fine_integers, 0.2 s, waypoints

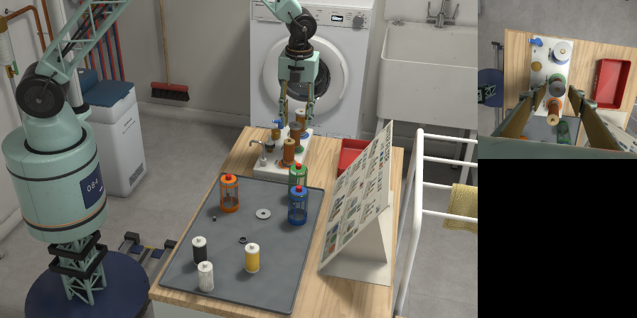R 762 326 157, 0 0 -100, 100 -1 0, 62. Base. Camera 1035 -1215 1035, -25 79 -55, 96 29 -2
76155,32644,15721,-22298,-22118,-47,6211,0,0,0

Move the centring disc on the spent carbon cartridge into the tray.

76170,32644,15693,-22298,-22118,-49,3611,2,8,1
